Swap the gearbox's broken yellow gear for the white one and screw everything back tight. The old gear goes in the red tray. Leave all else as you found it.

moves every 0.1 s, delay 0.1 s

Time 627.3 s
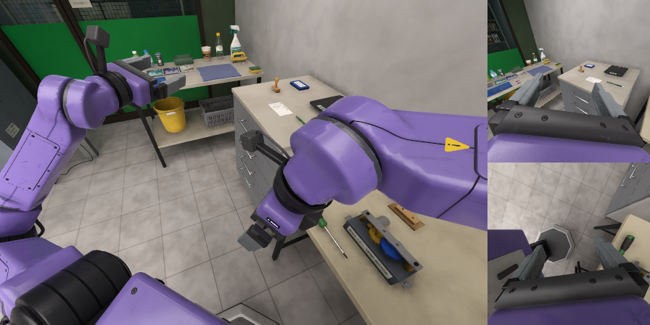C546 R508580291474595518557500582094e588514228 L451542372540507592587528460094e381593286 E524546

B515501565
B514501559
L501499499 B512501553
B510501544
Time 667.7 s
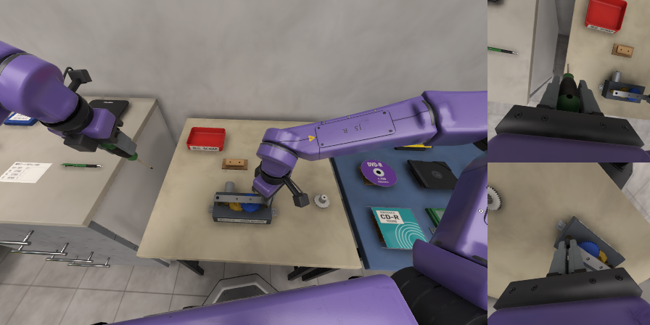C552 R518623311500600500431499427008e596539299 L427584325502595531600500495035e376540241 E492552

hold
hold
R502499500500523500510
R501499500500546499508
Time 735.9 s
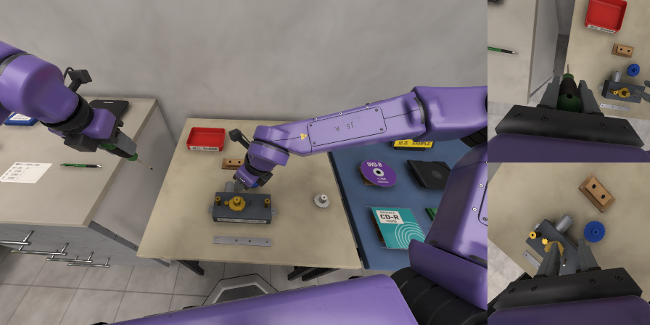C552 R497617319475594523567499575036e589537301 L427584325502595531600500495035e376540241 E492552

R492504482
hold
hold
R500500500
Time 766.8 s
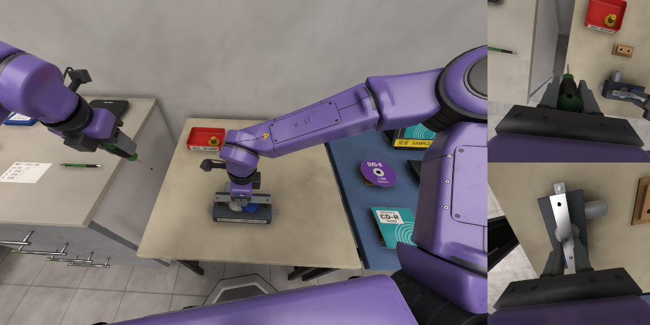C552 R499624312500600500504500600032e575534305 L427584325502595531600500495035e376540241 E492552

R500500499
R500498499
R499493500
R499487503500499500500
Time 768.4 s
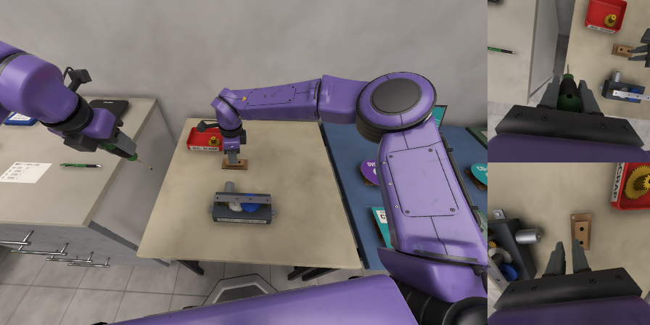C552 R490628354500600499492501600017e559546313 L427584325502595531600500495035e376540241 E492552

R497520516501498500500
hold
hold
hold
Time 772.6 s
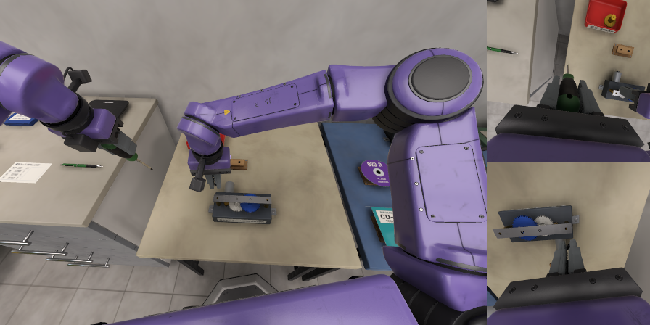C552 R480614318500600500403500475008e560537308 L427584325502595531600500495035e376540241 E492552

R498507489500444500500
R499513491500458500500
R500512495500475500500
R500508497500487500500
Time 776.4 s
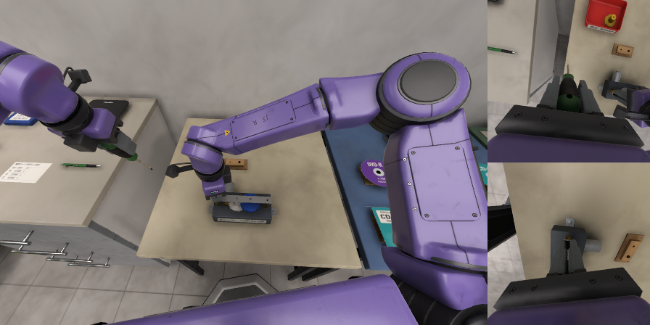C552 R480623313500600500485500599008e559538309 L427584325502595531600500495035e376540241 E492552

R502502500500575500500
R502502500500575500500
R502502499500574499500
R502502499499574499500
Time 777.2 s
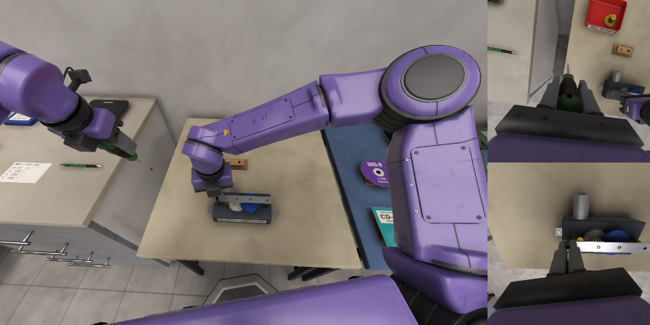C552 R481623313499600500600501507008e558536307 L427584325502595531600500495035e376540241 E492552

R501502499500574499500
R501502499499574499500
R501502499499574500500
R500502499499575500500e495492494
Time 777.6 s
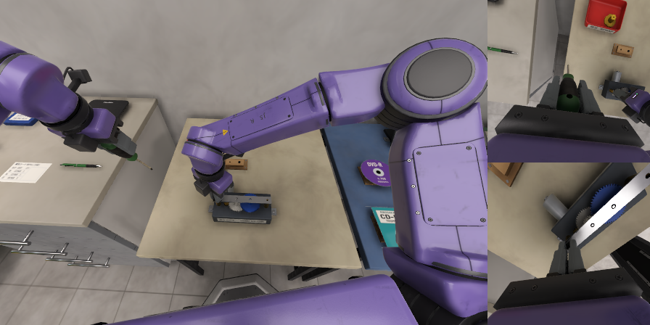C552 R481623313500600500572500431008e557533306 L427584325502595531600500495035e376540241 E492552

R500502499500575500500
R500502499500571500500
R500502500500551500500
R500502500499529500500
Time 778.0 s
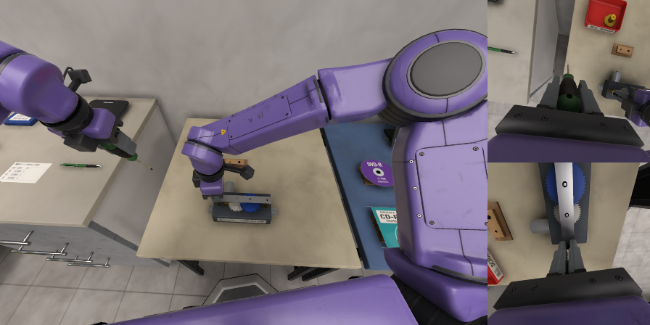C552 R481623313500600500500500400008e555530304 L427584325502595531600500495035e376540241 E492552

hold
hold
hold
hold
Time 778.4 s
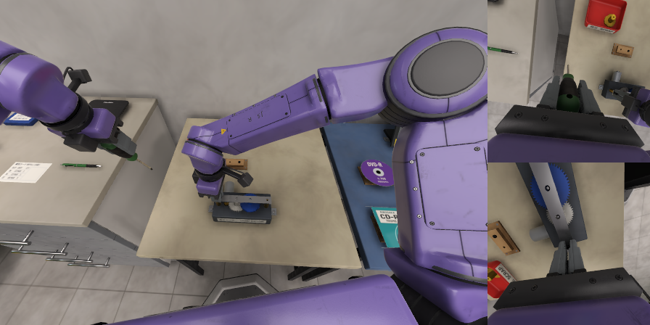C552 R481623313500600500484500401008e555530303 L427584325502595531600500495035e376540241 E492552

R500500500
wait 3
R500501500500477500510
R500501500500454500508
R500501500500435500500
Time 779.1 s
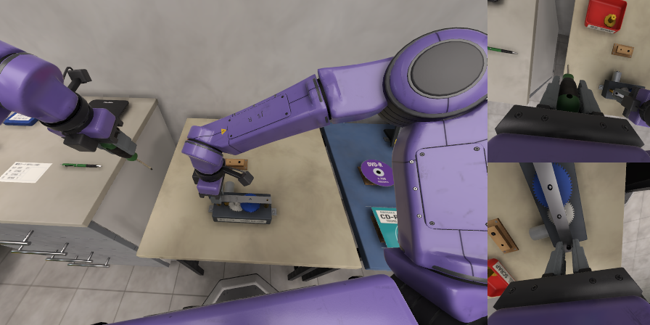C552 R481623313500600500503500400017e555531304 L427584325502595531600500495035e376540241 E492552

R500501500500429500500
R500500500501427500500
R500500500500427500500
R500500500500426500500e503504503
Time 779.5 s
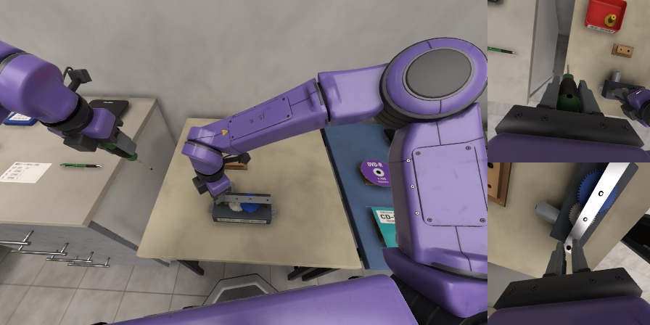C552 R481623313500600500567500426016e556533306 L427584325502595531600500495035e376540241 E492552

R500500500500426500500
R500500500500426500500
R501500500500427500500
R501499500500427500500
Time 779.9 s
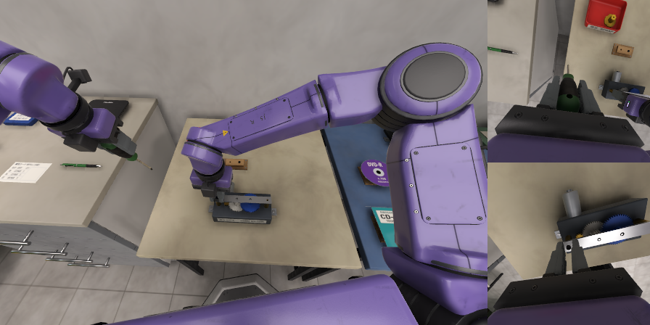C552 R481623313500600500600500499016e557535307 L427584325502595531600500495035e376540241 E492552

R500499500500426500500
R500499500500426500500
R500500500500426500500
R500500500500426500500e502502501
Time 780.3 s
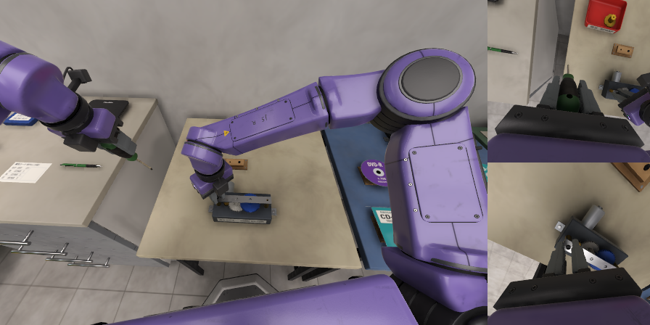C552 R481623313500600500569500573016e558537308 L427584325502595531600500495035e376540241 E492552

R500500500500426500500
R500500500500426500500
R500499500499427500500
R500500499499427500500
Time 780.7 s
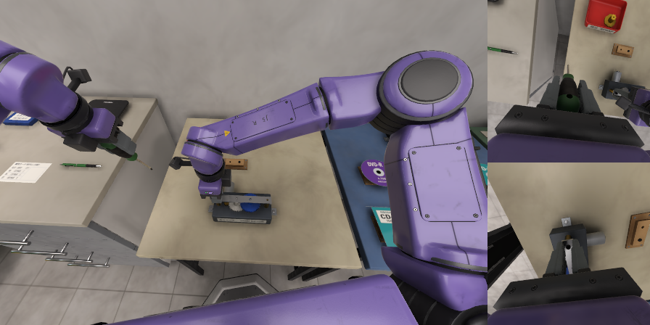C552 R481623313500600501493499600016e559538309 L427584325502595531600500495035e376540241 E492552

R500500500499427500500
R500500500500426500500
R500500500500426500500e501500501
R500500500500426500500
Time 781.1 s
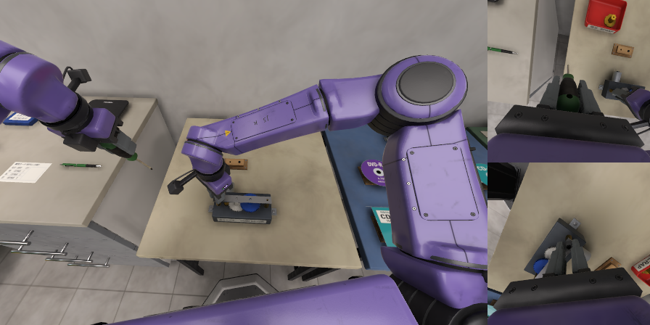C552 R481623313500600500422500562016e559539309 L427584325502595531600500495035e376540241 E492552

R501500499500426500500
R501500500500426500500
R500500500500426500500
R500500500500426500500
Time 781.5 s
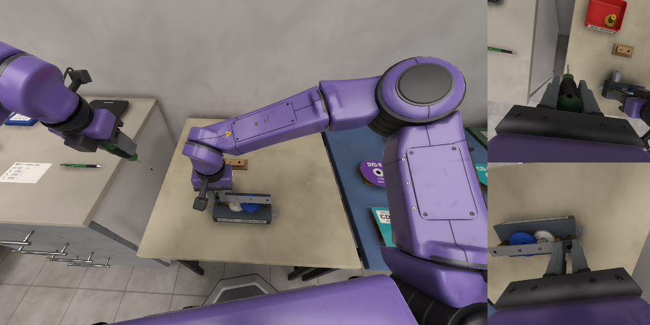C552 R481623313500600500401500484016e560540310 L427584325502595531600500495035e376540241 E492552

R500500500500430500500
R500500500500450500500
R500500500500476500492
R500500500500512500500
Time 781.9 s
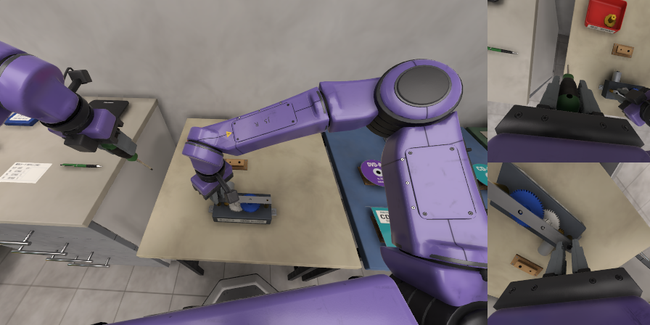C552 R481623313500600500435500424016e560541310 L427584325502595531600500495035e376540241 E492552

R500500500500542500500e499497498
R501500500500562500497
R501500500500571500500
R501500500500573500500
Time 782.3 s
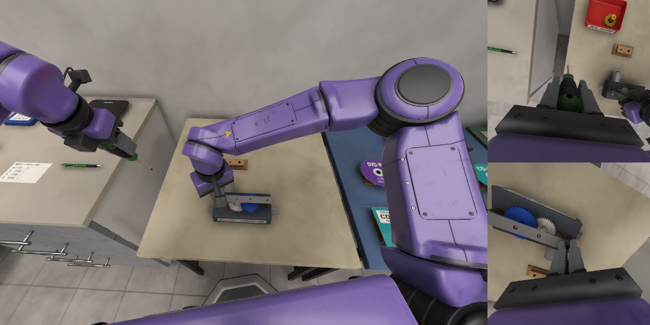C552 R481623313500600500405500467008e560540310 L427584325502595531600500495035e376540241 E492552

R501500500500574500500
R501500500500574500500e498496498
R501500500500574500500
R501500500500574500500
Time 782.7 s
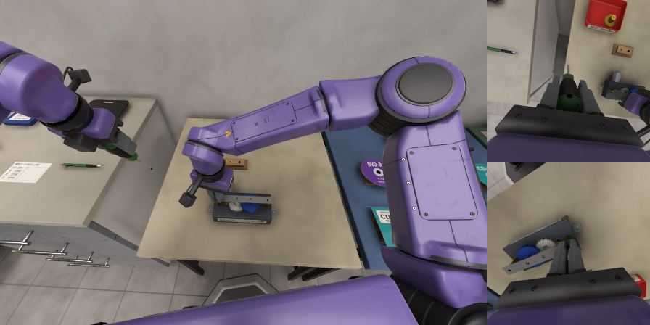C552 R481623313500600500408500538008e560540310 L427584325502595531600500495035e376540241 E492552

R501500500500574500500
R501500500500574500500
R501500500500574500500e498496497
R501500500500573500500
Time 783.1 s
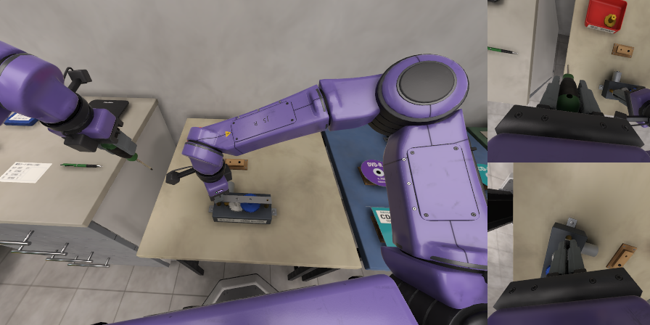C552 R481623313500600500466500594008e560539309 L427584325502595531600500495035e376540241 E492552

R501500500500573500500
R501500500500574500500
R501500500500574500500
R501500500500574500500e497494497
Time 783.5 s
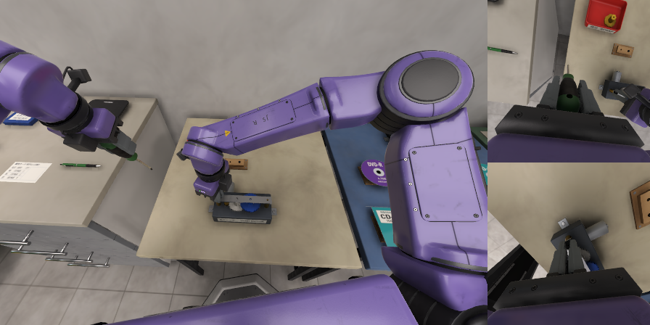C552 R481623313500600500546500589008e559537308 L427584325502595531600500495035e376540241 E492552

R501500500500574500500
R501500500500574499500
R501500500500574499500
R501500500500573500500
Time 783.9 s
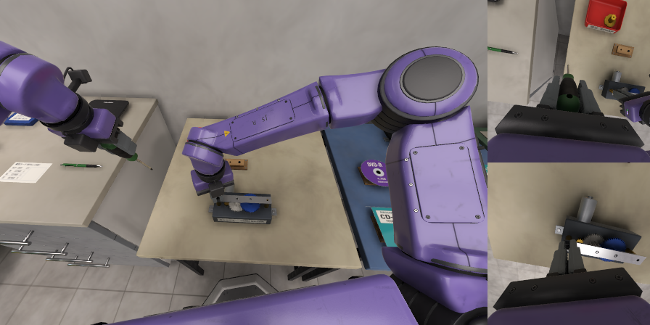C552 R481624313500600500597500526008e558536308 L427584325502595531600500495035e376540241 E492552

R501500500500573500500e497493495
R501500500500573500500
R501500500500574500500
R501500500500574500500
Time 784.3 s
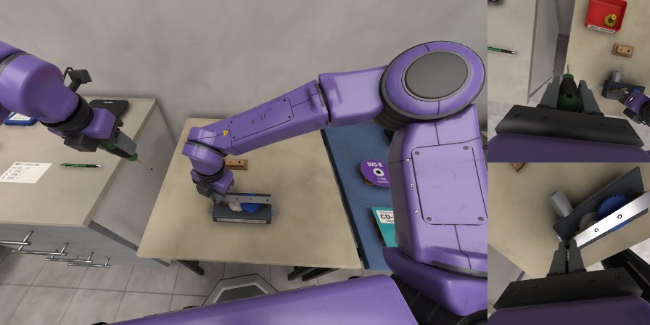C552 R481623313500600500585500447008e557534306 L427584325502595531600500495035e376540241 E492552

R501500500500574500500
R501500500500574500500
R501500500500570500500e494491493
R501500500500551500500
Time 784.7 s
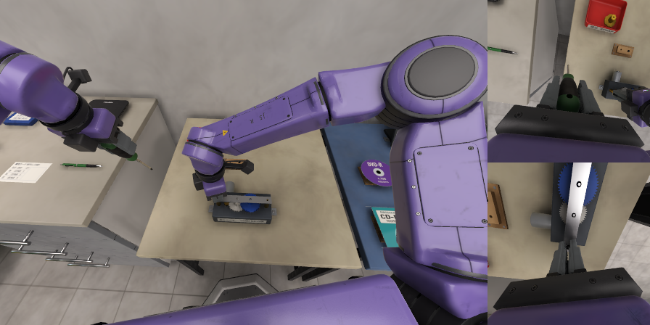C552 R481623313500600500508500400008e556532305 L427584325502595531600500495035e376540241 E492552

hold
hold
hold
hold
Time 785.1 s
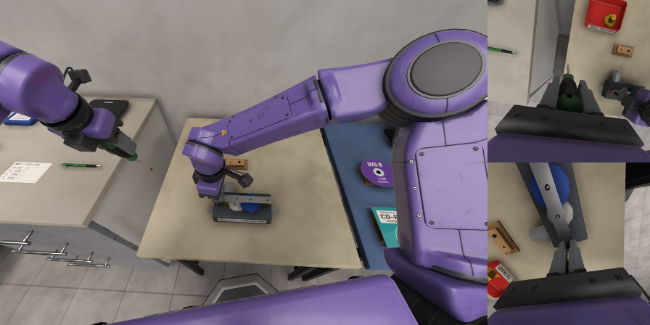C552 R481623313500600500484500401008e555530304 L427584325502595531600500495035e376540241 E492552

hold
R501500500500477499508
R501500500500454499500
R500500500500436500500
R500499500500429500500
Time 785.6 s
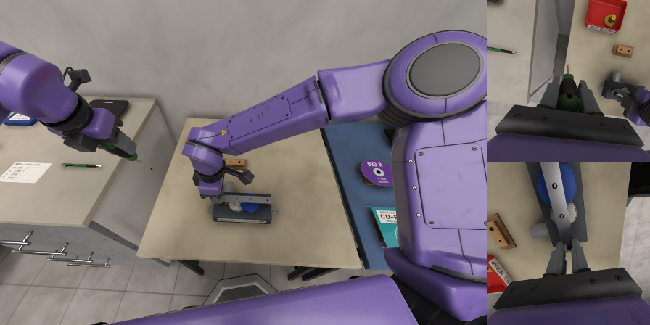C552 R481624313500600500503500400016e556531304 L427584325502595531600500495035e376540241 E492552

R500499500500427500500
R500500500500426500500
R500500500500426500500e502505503
R500500500500426500500
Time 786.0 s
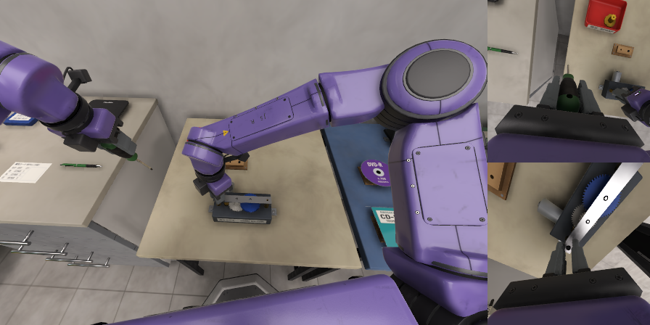C552 R481623313500600500581500441016e557535307 L427584325502595531600500495035e376540241 E492552

R500499500500427500500
R500499500500427500500
R500499500500427500500
R500500500500426500500
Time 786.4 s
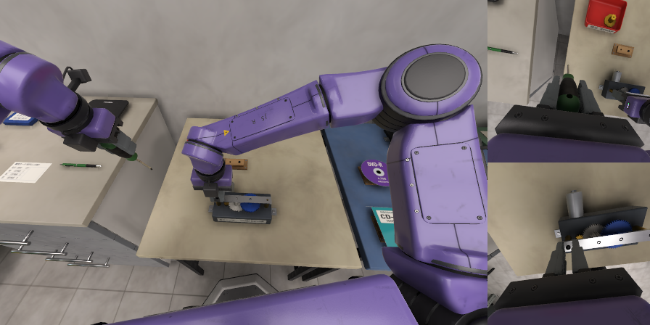C552 R481623313500600500598500519016e558536308 L427584325502595531600500495035e376540241 E492552

R500500500500426500500
R500500500500426500500e501502502
R500499500500426500500
R500499500500426500500
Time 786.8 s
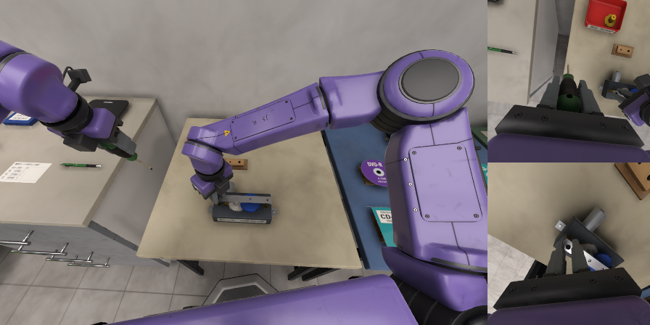C552 R481623313500600500561500579016e559537308 L427584325502595531600500495035e376540241 E492552

R500500499500426500500
R500500500500426500500
R500500500500426500500
R500500500500427500500
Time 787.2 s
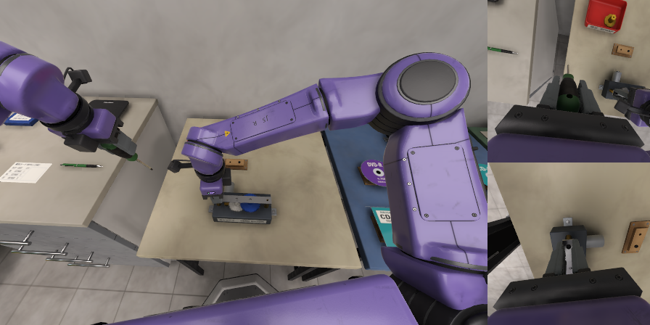C552 R481623313500600500472500596016e559539309 L427584325502595531600500495035e376540241 E492552

R500500500500427500500
R500500499499427500500
R501500500499426500500e501500500
R501500500500426500500
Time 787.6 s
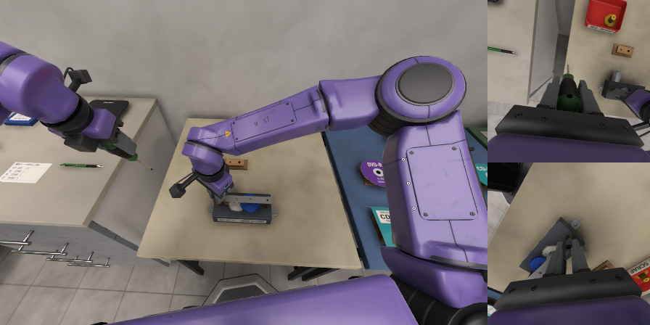C552 R481623313500600500416500554016e560540310 L427584325502595531600500495035e376540241 E492552

R500500500500426500500
R500500499500426500500
R500500499500426500500
R500500500500430500500
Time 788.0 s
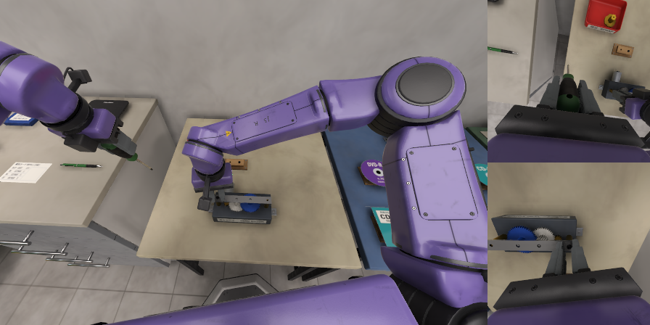C552 R481623313500600500406500465016e560540310 L427584325502595531600500495035e376540241 E492552

R500499500500449500500
R500499500500475500491
R500499500500512500500
R500500500500543500500
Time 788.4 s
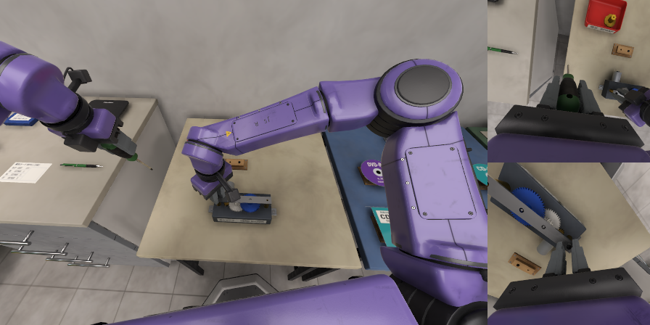C552 R481623313500600500437500423009e560541310 L427584325502595531600500495035e376540241 E492552

R501500500500563500500e499497498
R501500500500571500500
R501501500500573500500
R501501500500573500500
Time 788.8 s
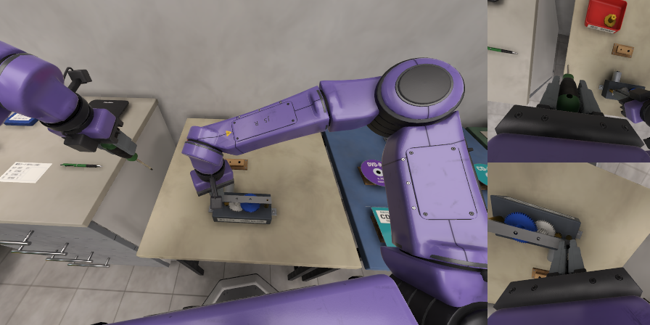C552 R481623313500600500403500478008e560540310 L427584325502595531600500495035e376540241 E492552

R501501500500574500500
R501501500500574500500
R501501500500574500500e498496498
R501501500500573500500
